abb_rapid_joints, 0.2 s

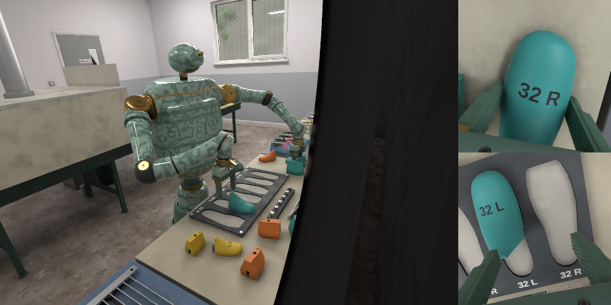R joints 57 22 -64 105 106 -134 -74, 418 -76 120, 0 0 -100, 25 -97 0, 81. L joints 15 81 -40 92 98 -70 -143, 337 535 19, 0 0 -100, -15 99 0, 69. Torso joints 362. Base. Camera 1086 -598 625, -72 59 -37, 65 76 -6
T_ROB_R: MoveAbsJ [57.3,21.8,-64.4,104.9,106.3,-134.0,-74.4], vmax, fine, tool0;
T_ROB_R: g_MoveTo 80.7;
T_ROB_L: MoveAbsJ [14.8,80.9,-40.2,92.2,97.5,-70.0,-142.9], vmax, fine, tool0;
T_ROB_L: g_MoveTo 69.5;
Set_torso [361.7];
Set_base [0.0,0.0,0.0];

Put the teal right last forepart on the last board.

T_ROB_R: MoveAbsJ [57.3,21.7,-64.4,104.9,106.4,-134.1,-74.4], vmax, fine, tool0;
T_ROB_L: MoveAbsJ [14.9,80.9,-40.2,92.3,97.5,-70.0,-142.8], vmax, fine, tool0;
T_ROB_L: g_MoveTo 59.6;
